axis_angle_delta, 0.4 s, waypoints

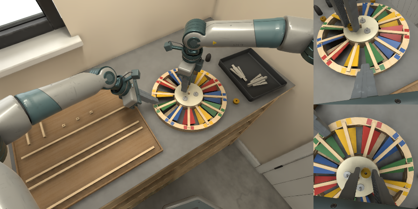R 662 -105 921, 0 0 -100, 73 -68 0, 32. L 639 43 904, -3 -62 -79, -100 5 0, 0. Base. Camera 248 128 1549, 50 -12 -86, -28 -96 -3

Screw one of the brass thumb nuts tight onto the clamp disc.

right position: 0.0 0.0 0.0; rotation: -0.07 -0.06 -1.00 3.4; gripper: 0.0
left position: 0.0 0.1 -0.4; rotation: 0.94 0.34 -0.07 0.4
base: 0.0 0.0 0.0
